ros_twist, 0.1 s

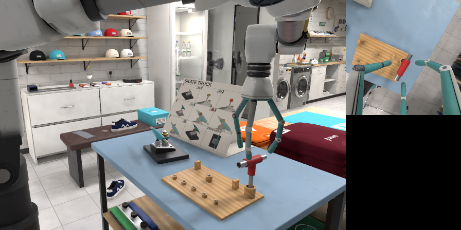R 591 -222 153, 1 0 -100, -2 -100 0, 79, tips 0 -46 200, 40 23 200, -40 23 199. Base. Camera 28 -695 437, 52 82 -25, 84 -54 0

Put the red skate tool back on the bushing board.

twist: {linear: {x: -0.071, y: 0.025, z: 0.142}, angular: {x: -0.03, y: -0.58, z: 0.00}}
gripper: {position: 0.080}
thumb: {thumb_x: 0.000, thumb_y: 0.000, thumb_z: 0.000}
index: {index_x: 0.000, index_y: 0.000, index_z: 0.000}
middle: {middle_x: 0.000, middle_y: 0.000, middle_z: 0.000}
cmd_vel: {linear: {x: 0.000, y: 0.000}, angular: {z: 0.00}}
